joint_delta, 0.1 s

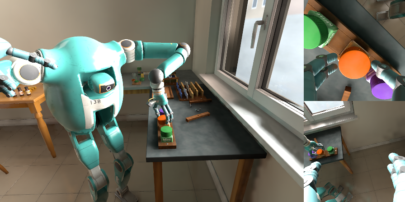R joints 12 81 58 139 115 -82 114, 319 -265 427, 57 52 -64, 59 -80 -12, 126, tips 0 -75 146, 12 74 147, -12 74 147. L joints 77 73 -79 139 -114 81 -102, 329 224 79, 9 8 -99, -98 15 -8, 65, tips 0 41 145, 12 -40 147, -12 -41 147. Torso joints 455. Base. Camera 828 -333 523, -66 63 -41, 71 70 -5

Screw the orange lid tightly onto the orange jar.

L469476529511467547779501t500501500i500500500m500500500 B500500500
